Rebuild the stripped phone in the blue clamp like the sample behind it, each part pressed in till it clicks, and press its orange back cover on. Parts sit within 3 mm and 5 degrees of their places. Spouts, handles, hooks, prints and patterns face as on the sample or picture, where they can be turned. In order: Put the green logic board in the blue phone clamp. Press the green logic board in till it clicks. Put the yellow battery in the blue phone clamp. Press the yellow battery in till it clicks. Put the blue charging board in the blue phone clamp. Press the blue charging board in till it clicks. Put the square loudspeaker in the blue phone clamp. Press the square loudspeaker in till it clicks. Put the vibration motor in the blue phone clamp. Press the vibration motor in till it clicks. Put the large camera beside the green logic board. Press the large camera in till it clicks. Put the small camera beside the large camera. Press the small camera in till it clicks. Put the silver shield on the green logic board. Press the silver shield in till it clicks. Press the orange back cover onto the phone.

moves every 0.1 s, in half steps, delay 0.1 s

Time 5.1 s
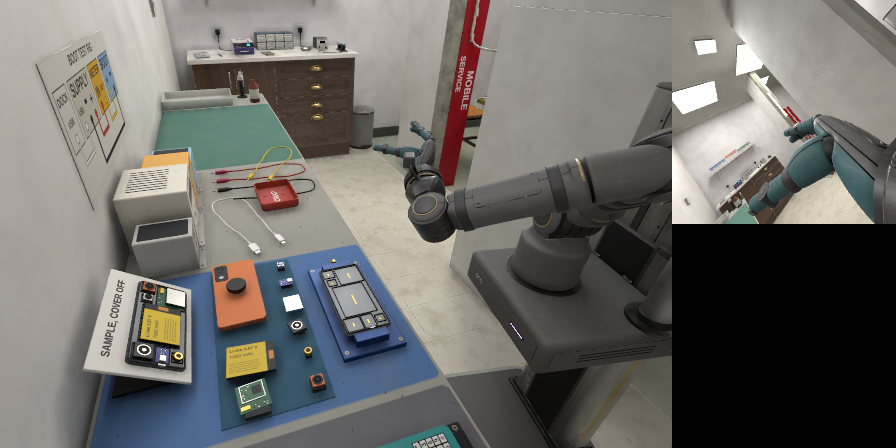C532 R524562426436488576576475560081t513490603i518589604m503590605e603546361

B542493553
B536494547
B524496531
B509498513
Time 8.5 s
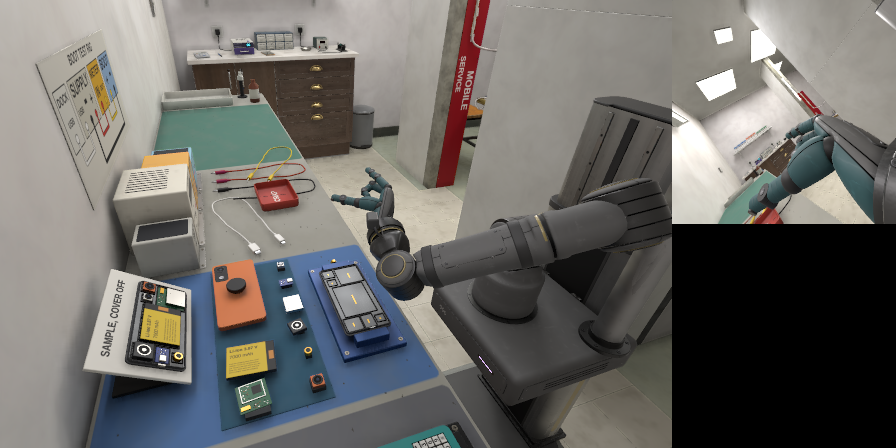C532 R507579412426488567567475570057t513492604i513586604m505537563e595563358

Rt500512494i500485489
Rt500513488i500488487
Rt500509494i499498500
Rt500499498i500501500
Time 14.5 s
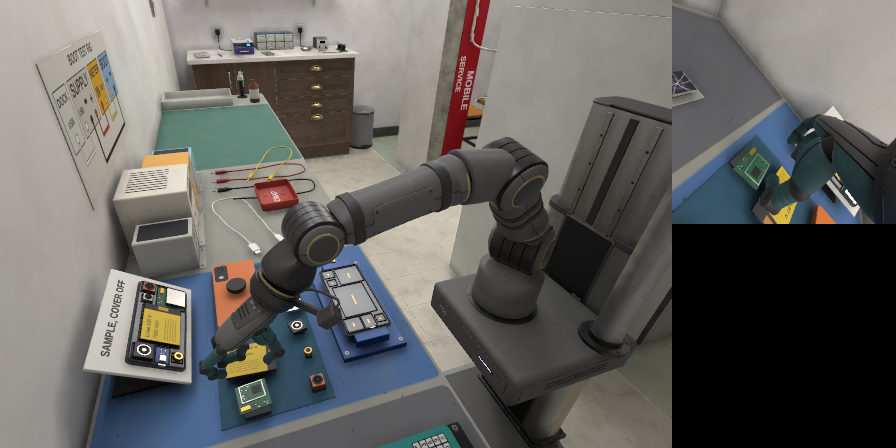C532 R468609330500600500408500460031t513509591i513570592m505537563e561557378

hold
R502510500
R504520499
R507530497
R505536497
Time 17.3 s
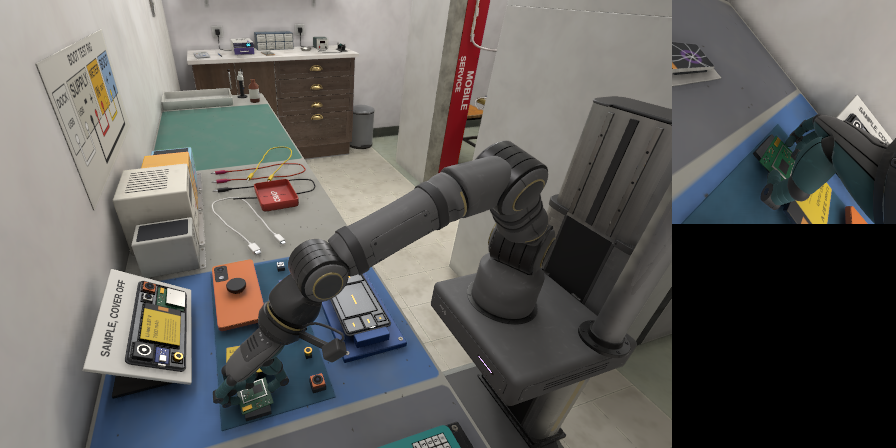C532 R470622329500600499409500459025t514513591i514564592m505537563e561558377

Ri500496499m500500497
R500500502t500504499
Rm500500497
hold
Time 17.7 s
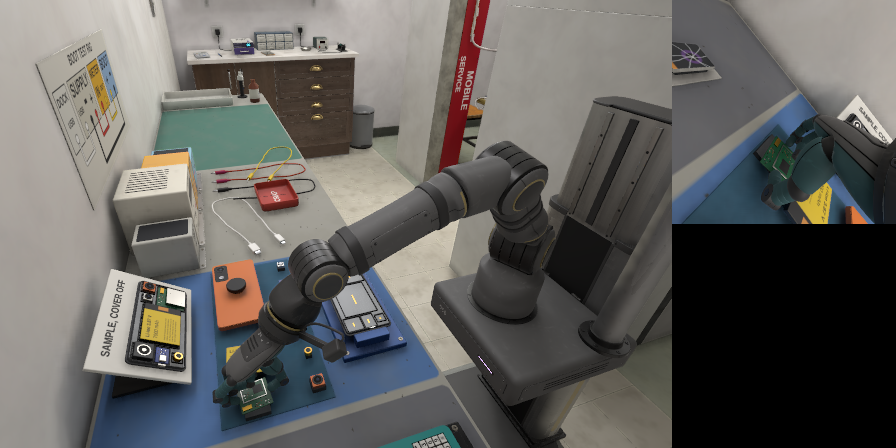C532 R470622329500600499409500459025t513513591i513564592m505537559e561558377

Ri501495499m500500497
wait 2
R500492502m501500498
R501484504500502500500
R506474513500508500500
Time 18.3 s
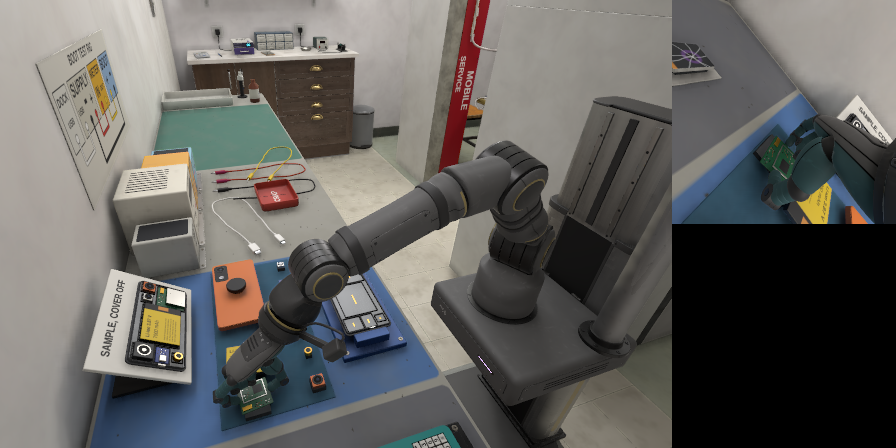C532 R470622329500600500409500459025t513513591i514564592m505537556e561558377

R514468526500516500500
R524468542500530500500
R530472555500540500500
R535478564500548500500
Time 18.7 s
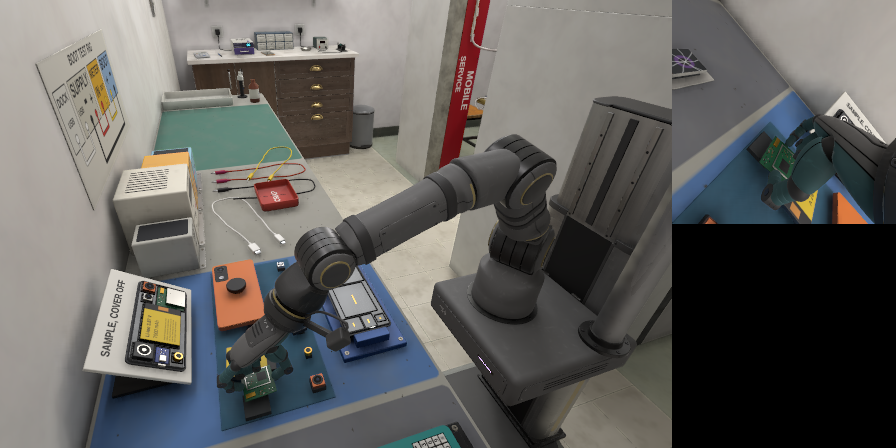C532 R472617334500600499405500469025t513513591i514564592m506537555e567554378

R538482569500552500500
R540486569500552500500
R540490569500552500500
R538492569500552500500
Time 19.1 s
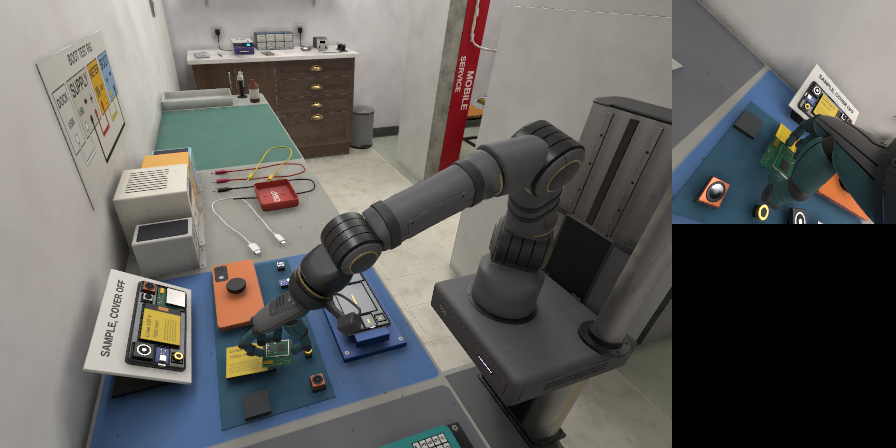C532 R479614344500600499400500497025t513513591i514564592m506537555e576550380

R538494571502552498500
R538494571502552498500
R538496569500552498500
R538496569500552500500
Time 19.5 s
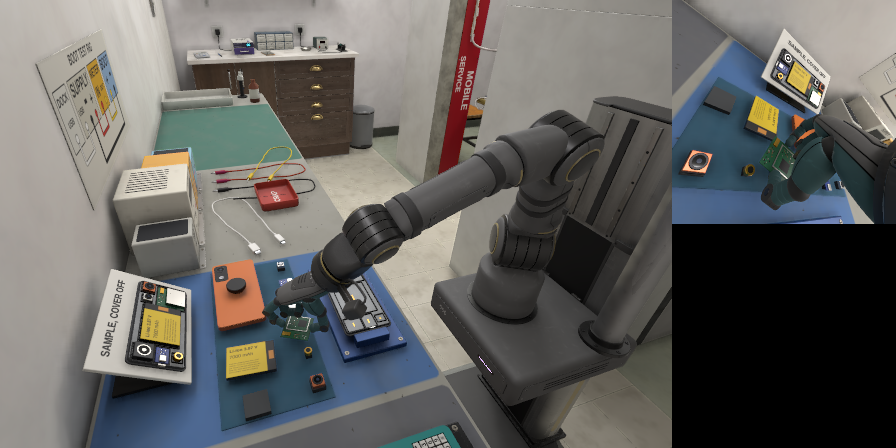C532 R485613356500600499403500526025t513513591i514564592m506537555e582547383

R540496569500552500500
R540498571502552500500e522490518
R540500571502552500500
R538500571500552498500
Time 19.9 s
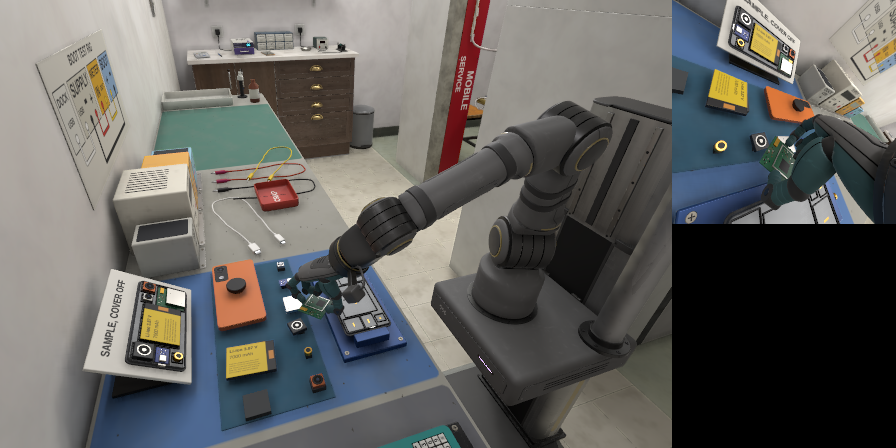C532 R492613367500600499415500553025t513513591i514564592m506537555e585545387

R538500569500552498500
R538502569500552498500
R540504569500552500500
R540506569502552500500
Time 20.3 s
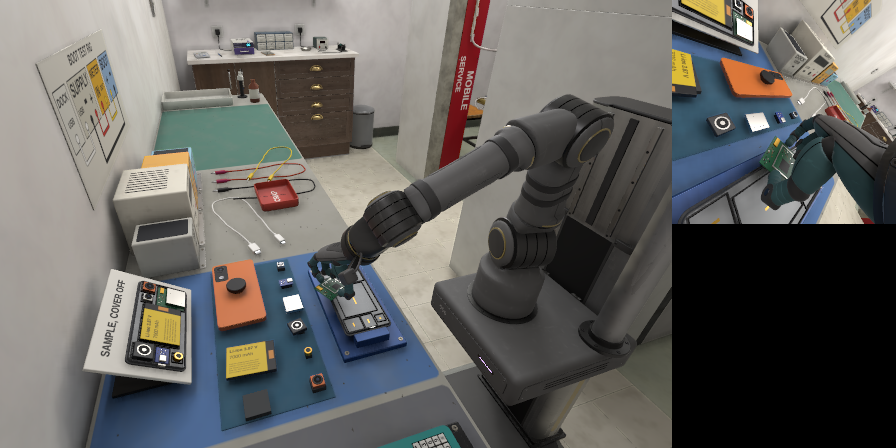C532 R498613378500600499434501575025t513513591i514564592m506537555e587544391

R538506567502550498500
R530508555500546498500
R524508542500540498500
R514506526500530500500
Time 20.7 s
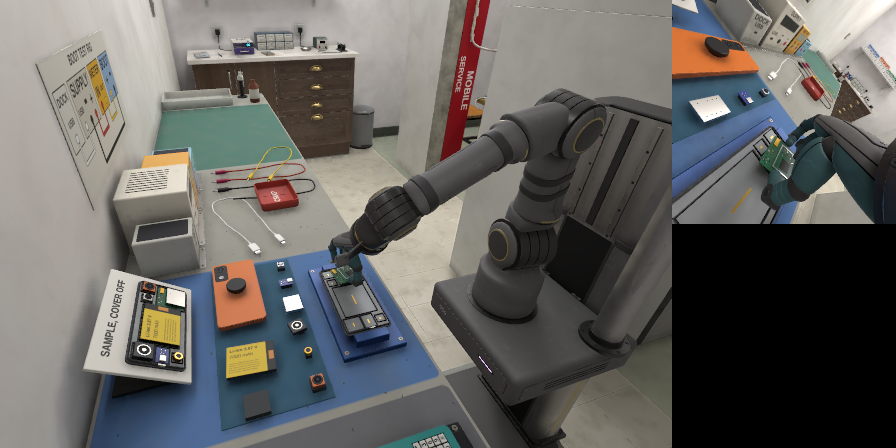C532 R504614388500600499458501591025t513513591i514564592m506537555e586543395

R508506515500520500500
Rt501504499m500501499
hold
hold
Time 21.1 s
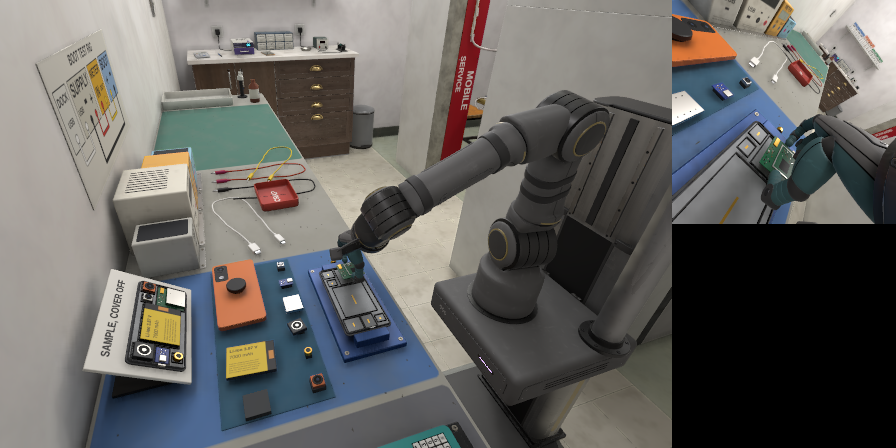C532 R505615391500600499468501595025t514513591i514564592m506537555e587544392

hold
R498504500500500502500
R496508499499502504500
R496512499499502504500
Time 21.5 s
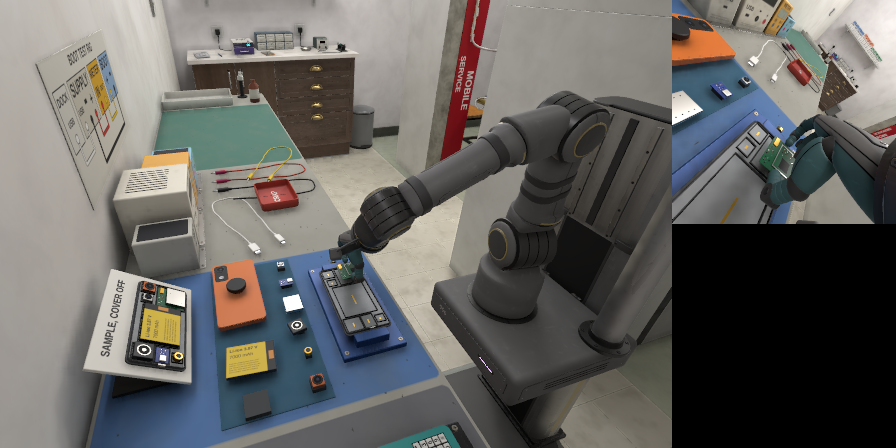C532 R505616391499600499468500595025t514513591i514564592m506538554e587544392

R496512501499502504500
R498510502
hold
R500502502498500502500
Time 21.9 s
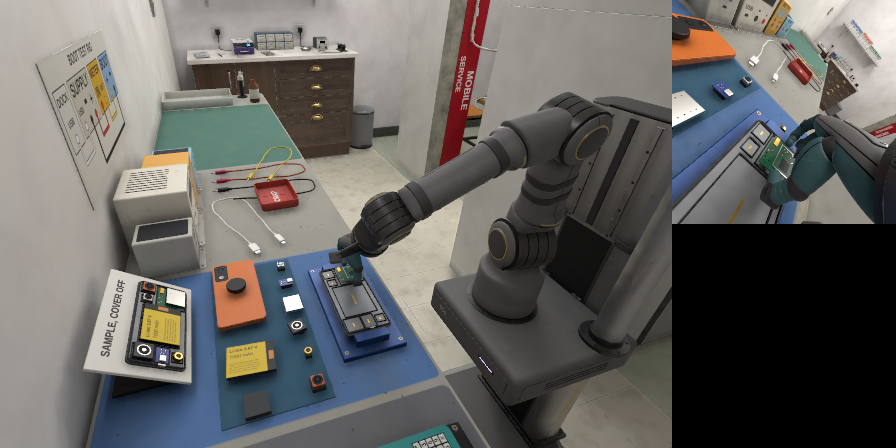C532 R505618391497600499469500595025t514513591i514564592m506538554e587544391

hold
hold
R500500500500500500500
hold
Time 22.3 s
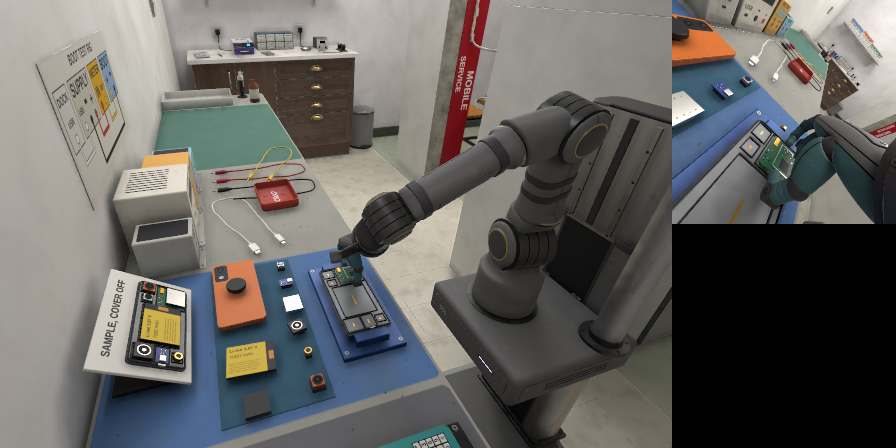C532 R505618391496600498469501595025t514513591i514564592m506538554e587544392

Rt500502500i500498500
Rt500499500i500499500
Ri500501500
Rt500498500i500502500
R498500502t500497500i500503500
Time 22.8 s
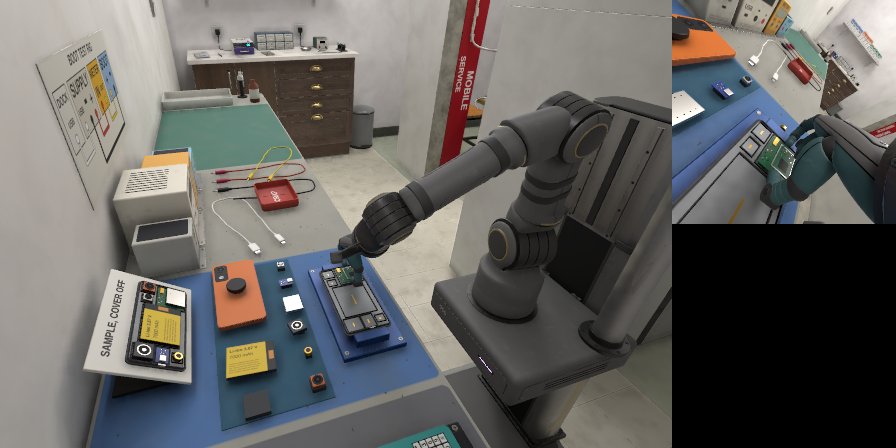C532 R505618391497600498469500595026t514513591i514564592m506538554e587544392

Rt499497501i500504500
Rt500498500i500504500
Ri499504500
hold
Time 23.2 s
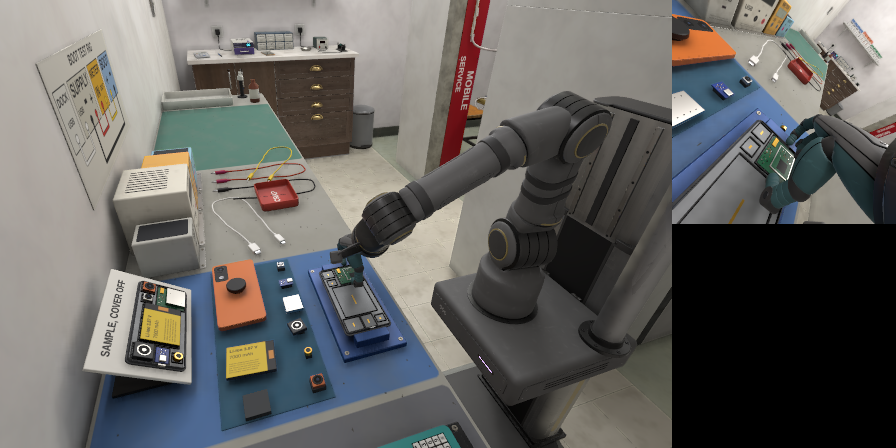C532 R505618391496600498469500595031t514510591i514568592m506538554e587544392

Rm500499502
Rt499500500
R498496500m500500502
R498494500i500499500
R500492500m500500502
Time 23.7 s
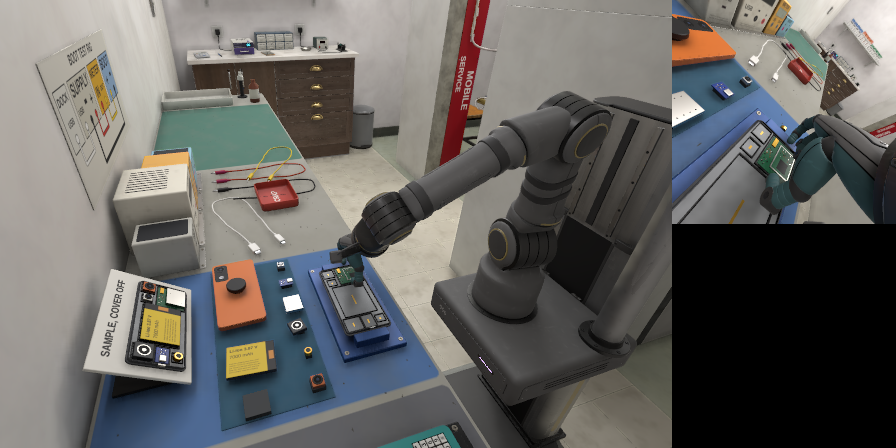C532 R505617391497600498469500595031t513510591i513570591m506537556e587544392

R500492502m500499504
Rm499500504
Rm499500504
hold
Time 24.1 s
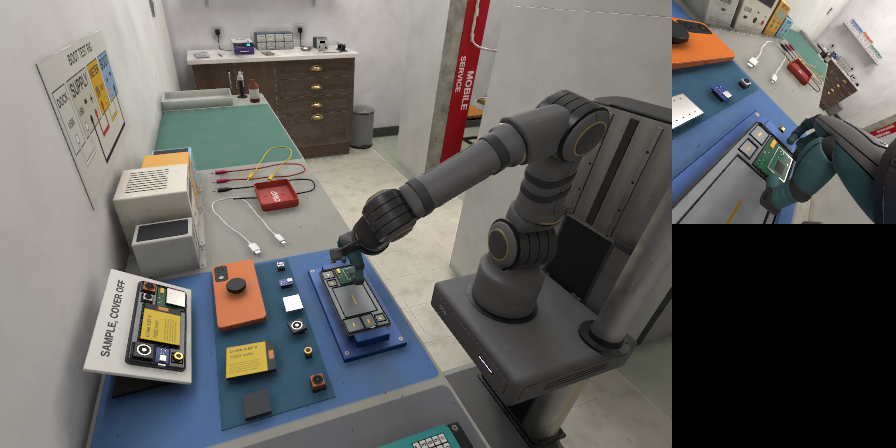C532 R505616391497600498469500595031t513510591i513569592m505537561e587544393

hold
R502500500t500506500i500494500m500500501
R504500501500500498500t501511500i501489500
R506502501t501512500i501488500
R504502503t501509500i501495500
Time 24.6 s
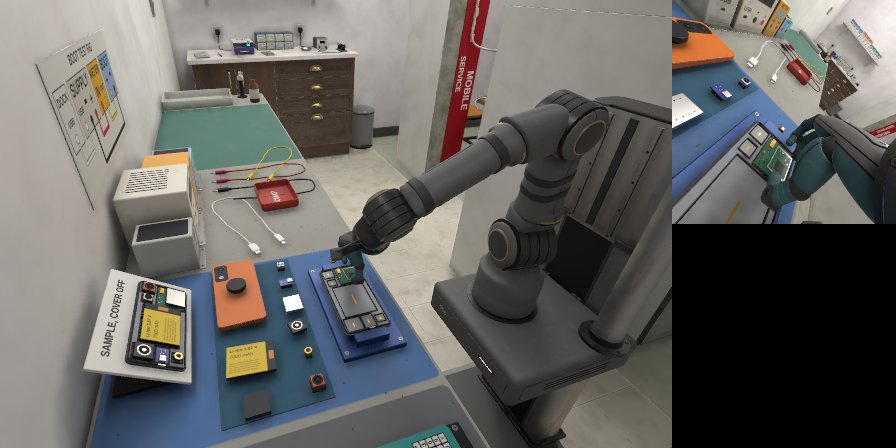C532 R505616391497600498469501595020t513516591i514562592m505537562e587543394

R504502503500500498500i501495500
R502502502501500496500t499495499i500498499
R502502502i500498500
Rt500500499i500499500
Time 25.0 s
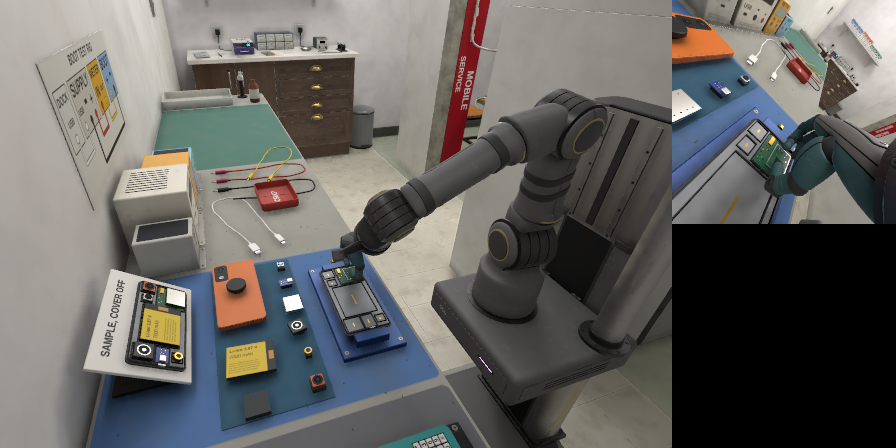C532 R506617391498600499469501595014t514520591i514556591m505537562e587544394

R502502500502500498500t501503500
Ri500499500
R502508500500500498500t501504500
R500516502t500501499i500497499m500500499
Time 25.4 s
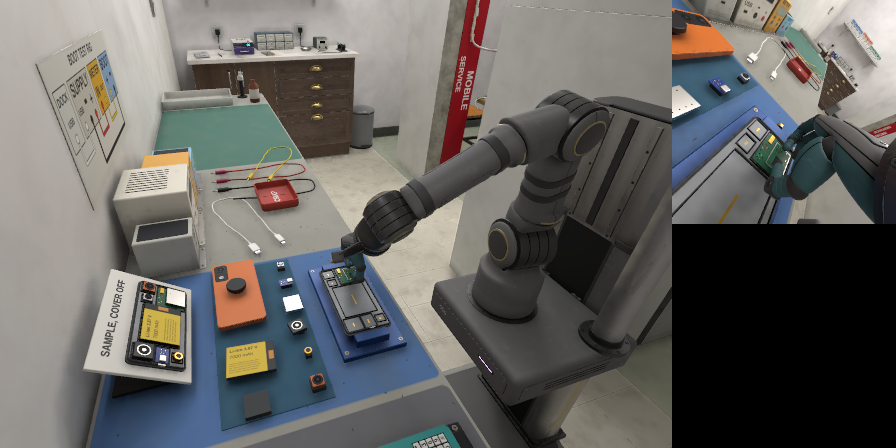C532 R507617391499600500469500595012t514522590i514556592m505537562e587544393

R500522502t500501500i500499500m501500500
R500528500i500499500
R500532498t500504500i500496500m500500499
R500534500500500498500t501506499i501493499m500500497
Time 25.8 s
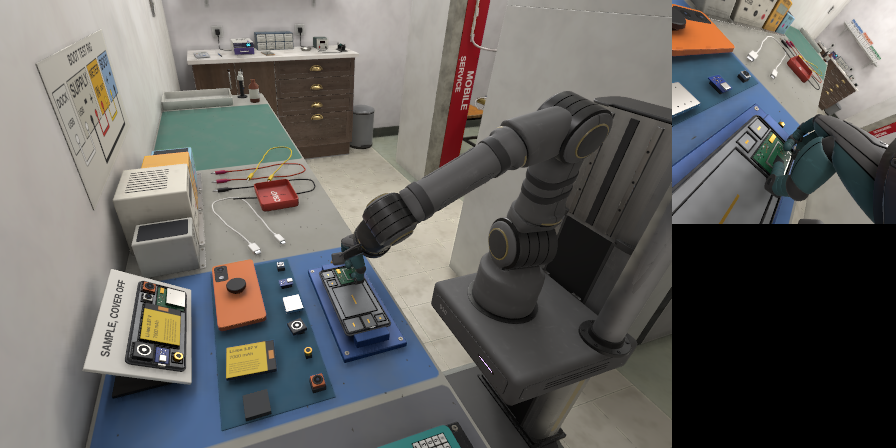C532 R507618391499600500469500595010t514523589i515555589m506537562e587544391

R500534500
Rm500500497
Rm500500497
hold
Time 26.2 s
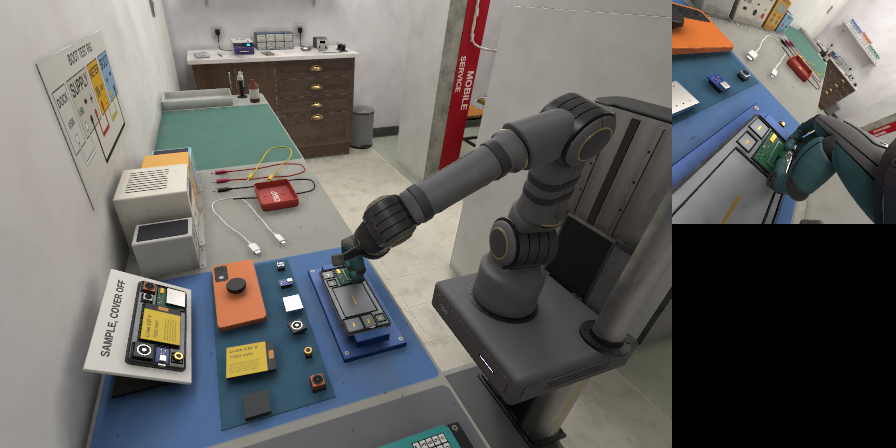C532 R507619392499600500470500595005t514527586i515553587m506537559e587544390

hold
R499506496t501500505i500498506m500500499
R499484494t501490515i498509516m500500502
R490470484498490498500t498474519i496527519m500500505
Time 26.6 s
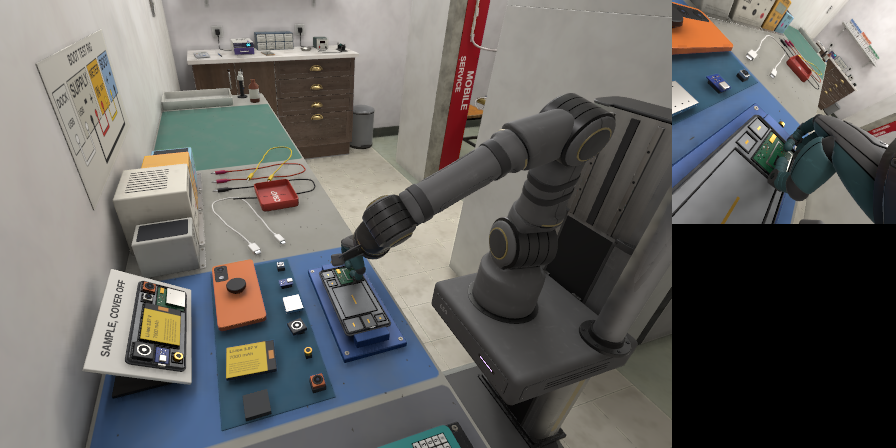C532 R506618392499600500470500595004t515528591i515552591m506537557e587544391

R480464473498482498500t498468515i497532514
R465476462500470498500t497468505i499533505m500500504
R456482459500460498500t499485499i501523497
R451482450500452500500t500494499
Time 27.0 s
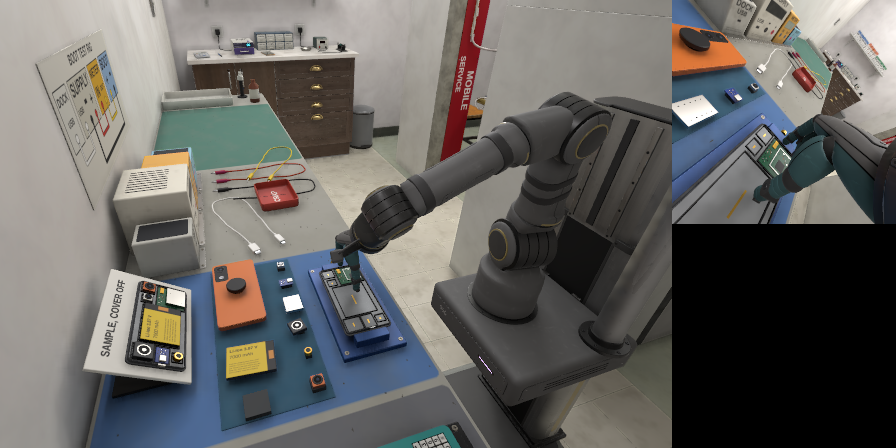C532 R502613386500600500457500590053t512495604i512583606m506536562e586544391

R450486446500450500500i500503499
R450490444500450502500
R450494444498450502500i500499500
R450496444498450500500
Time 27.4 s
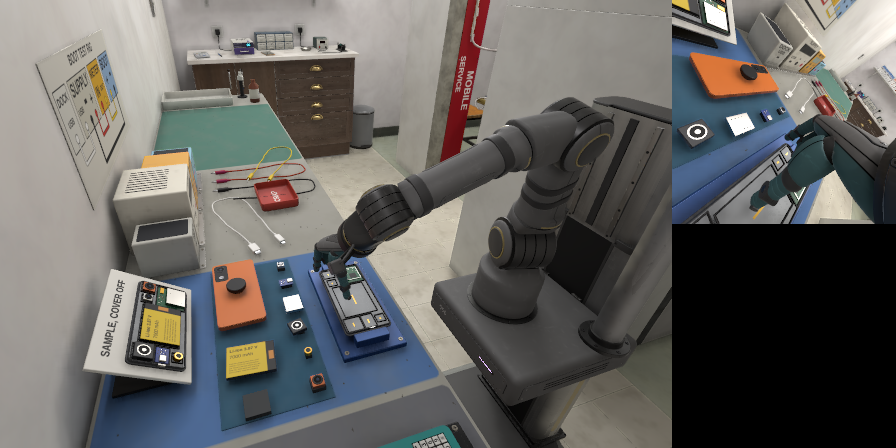C532 R494611377500600500434500575055t513493604i513584605m506536563e585545387

R448496445500450500500
R448498445500450500500
R448500445500450502500
R450502444500448502500i500504499
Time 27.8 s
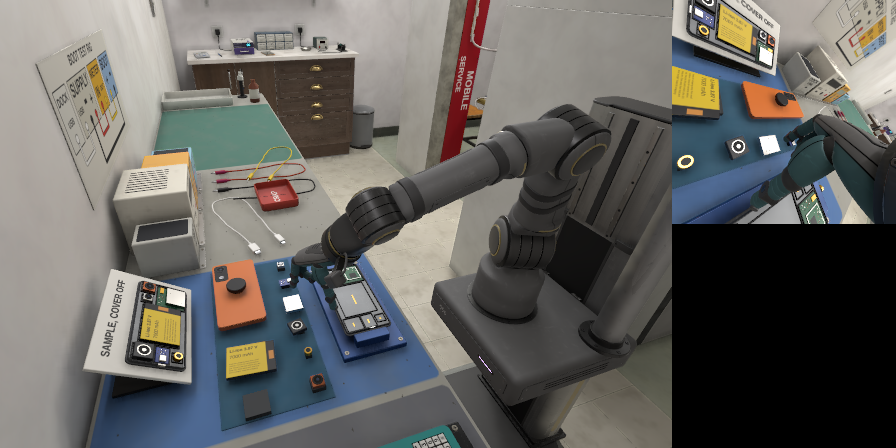C532 R486610368500600500415500553054t513493604i513582606m506536563e582547383

R450502444498448502500
R450504446498450500500
R450504446498450500500
R450506446500450500500
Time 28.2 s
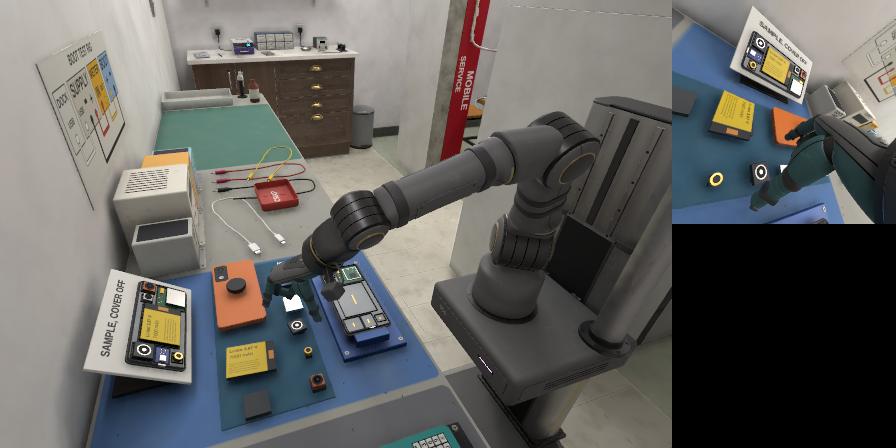C532 R478611359501600500404501527055t513493604i513585605m506536563e576549381

R450508446500450502500
R450512446500450502500
R451516448498450502500
R460516457498454500500
